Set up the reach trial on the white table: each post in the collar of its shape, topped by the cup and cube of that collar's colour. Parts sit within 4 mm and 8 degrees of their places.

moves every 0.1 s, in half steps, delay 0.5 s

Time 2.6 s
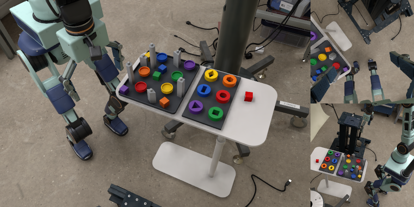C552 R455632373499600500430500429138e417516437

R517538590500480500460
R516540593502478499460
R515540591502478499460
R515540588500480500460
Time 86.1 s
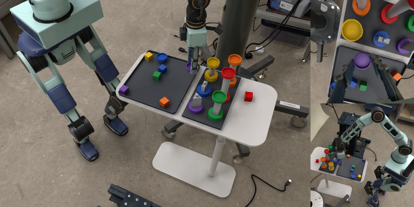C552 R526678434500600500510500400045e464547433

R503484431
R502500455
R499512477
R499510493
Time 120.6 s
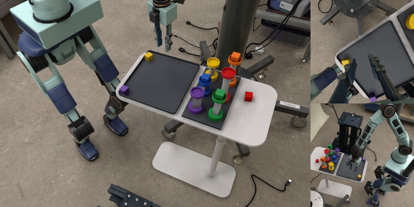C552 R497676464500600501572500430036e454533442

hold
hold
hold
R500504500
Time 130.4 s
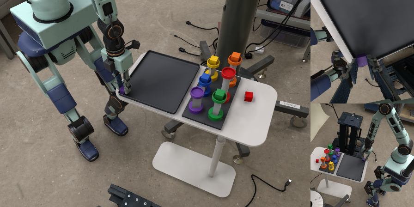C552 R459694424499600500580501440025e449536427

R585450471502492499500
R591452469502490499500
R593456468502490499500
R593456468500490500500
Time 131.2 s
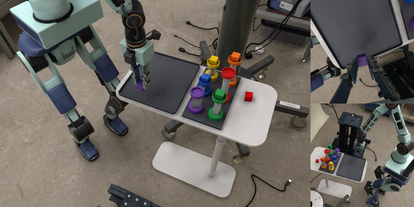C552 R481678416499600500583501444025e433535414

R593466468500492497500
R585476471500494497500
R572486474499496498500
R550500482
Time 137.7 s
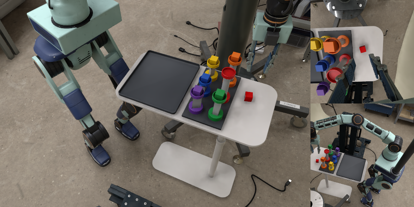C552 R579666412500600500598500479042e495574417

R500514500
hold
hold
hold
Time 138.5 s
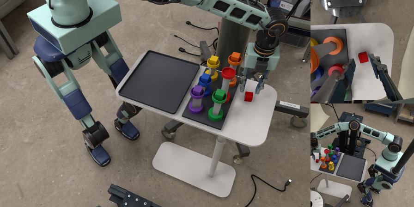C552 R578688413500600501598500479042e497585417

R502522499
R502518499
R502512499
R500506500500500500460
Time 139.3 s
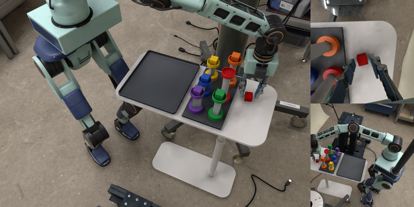C552 R579694412500600501598500480042e498590418

hold
hold
hold
R500490500
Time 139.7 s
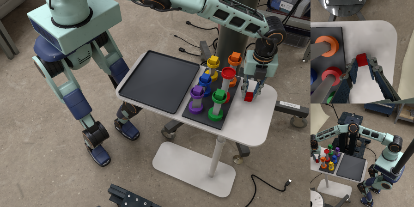C552 R579695412500600501598500480026e499591418

R500474500
R498448501
R497426500e487454490
R494408499500504500500e483444488
R490402500501508502500
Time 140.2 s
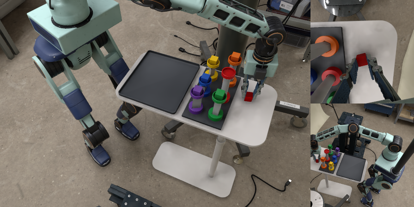C552 R579695412500600501598500480025e499591418

R486402501501512502500
R480404501501514502500
R466406499501516502500
R455414498501516502500
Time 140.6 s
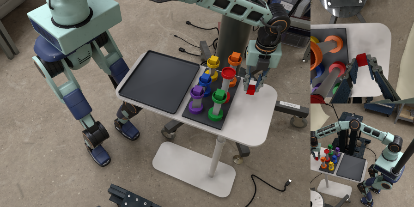C552 R579682412500600500598500479025e497583416

R436432498500516503500
R425456497500516503500
R428480497501512502500
R442498499501506502500
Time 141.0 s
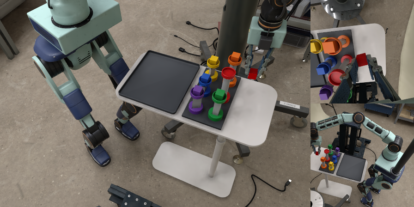C552 R574659412501600501595500469025e489564415

R466514499
R484518500501502502500
R496514498
hold
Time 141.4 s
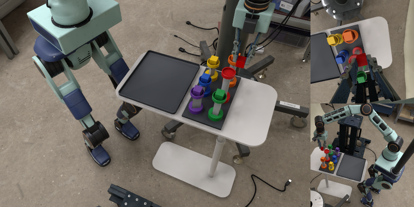C552 R559648411501600500591500458025e476548412

R500500500
hold
hold
R502506499
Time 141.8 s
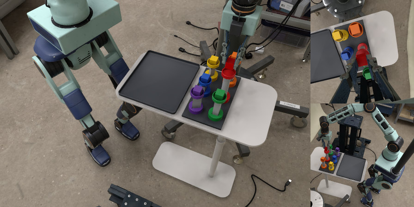C552 R554651411500600501590501457025e474546411

R500514497
R502520496e504514492
R500520497e504514492
R500520497e505510493
R500518500e505506496
R500514500
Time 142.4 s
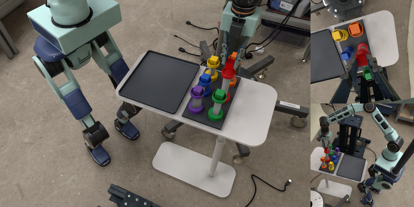C552 R554652411500600501590501457025e474547411

R500510500
hold
hold
hold
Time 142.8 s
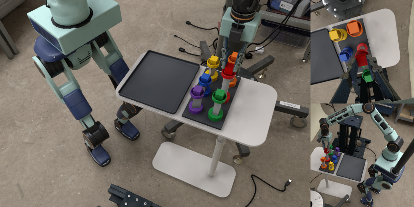C552 R554656410500600501590501457025e475549409

R500500500500500500513
hold
hold
hold
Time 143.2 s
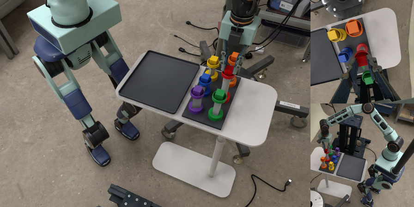C552 R554658411500600501590501457025e475550409

R500494500
R500484500
R500466500
R500446500
R494434505
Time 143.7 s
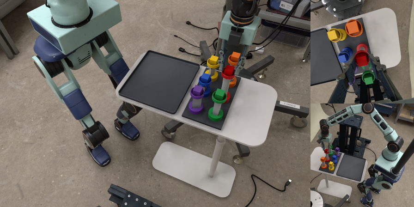C552 R554658410500600501590501457039e475550409

R486434514
R477442522
R470454530
R472468528
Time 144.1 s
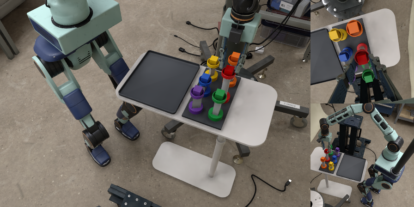C552 R554654410500600501590501457039e474548410

R480478519
R490488510
hold
hold
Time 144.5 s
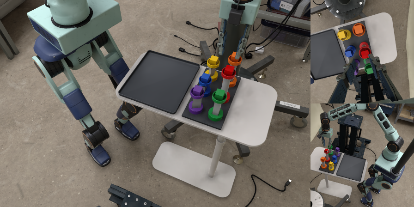C552 R551639414500600501590500457039e467538414

hold
hold
hold
hold
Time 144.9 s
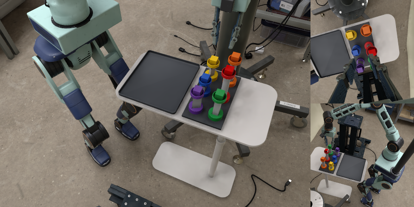C552 R547635418500600501590500457039e465535415

hold
hold
hold
hold
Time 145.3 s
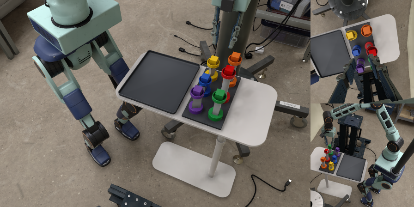C552 R547635418500600501590501457039e465535415

hold
hold
hold
hold
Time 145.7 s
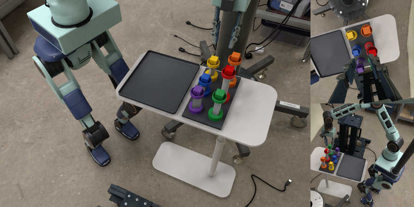C552 R547635418500600501590501457039e465535415

hold
hold
hold
hold
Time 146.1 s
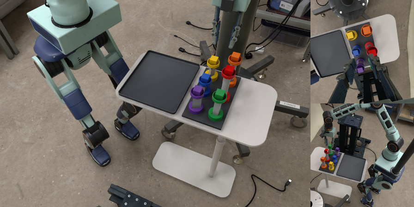C552 R547635418500600501590501457039e465535415

done
